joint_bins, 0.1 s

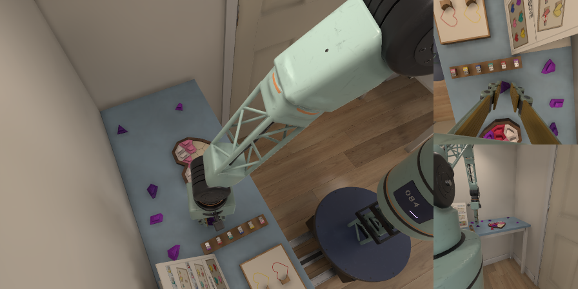R joints 18 51 104 0 25 -91, 761 -242 56, 0 0 -100, 96 -29 0, 29. Torso joints 202. Base. Camera 860 -8 986, -22 -45 -87, -90 43 1

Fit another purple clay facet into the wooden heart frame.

128 130 128 128 127 128 42 128 128 128 128
